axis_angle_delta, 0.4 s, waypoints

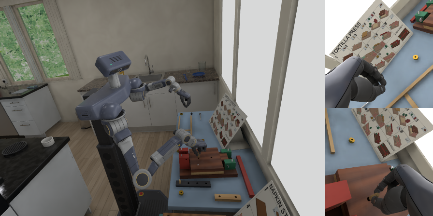R 496 -58 111, 4 3 -100, 70 71 5, 0, tips 15 36 124, 16 56 126, 6 45 65, -10 41 58, -22 41 53. L 414 361 243, 0 0 -100, -98 17 0, 0, tips 15 -44 124, 24 -53 125, 6 -51 126, -10 -41 61, -22 -40 55. Base. Camera 502 -967 887, -19 88 -43, 98 14 -13

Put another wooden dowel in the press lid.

right position: -0.1 -0.1 -0.3; rotation: 0.79 -0.61 -0.01 0.5; thumb: 0.1 0.9 -0.3; index: 0.1 -0.9 -0.3; middle: 0.0 0.0 0.0; ring: 0.0 0.0 0.0; little: 0.0 0.0 0.0
left position: 0.0 0.0 0.0; thumb: 0.0 -0.4 -0.1; index: 0.0 0.1 -0.1; middle: 0.0 0.3 -0.1; ring: 0.0 0.0 0.0; little: 0.0 0.0 0.0
base: 0.0 0.0 0.0
